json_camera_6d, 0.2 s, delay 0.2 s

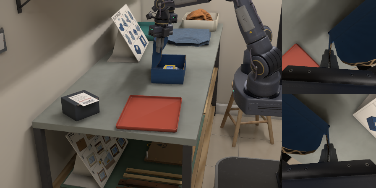R 137 -327 2040, -6 91 41, -56 -37 74, 2. L 87 -211 1781, -6 91 42, 81 -20 55, 2. Base. Camera 1540, -2 -91 -40
{"right": {"position": [0.137, -0.327, 2.040], "rotation": [-0.824, 0.185, -0.535, -0.563, -0.373, 0.738], "gripper": 0.002}, "left": {"position": [0.087, -0.211, 1.781], "rotation": [-0.584, -0.373, 0.721, 0.810, -0.200, 0.552], "gripper": 0.002}, "base": [0.000, 0.000, 0.000]}

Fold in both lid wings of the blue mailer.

{"right": {"position": [0.159, -0.305, 2.012], "rotation": [-0.979, -0.205, -0.001, 0.087, -0.415, 0.905], "gripper": 0.004}, "left": {"position": [0.119, -0.213, 1.808], "rotation": [-0.947, -0.277, 0.163, 0.264, -0.379, 0.887], "gripper": 0.004}, "base": [0.000, 0.000, 0.000]}
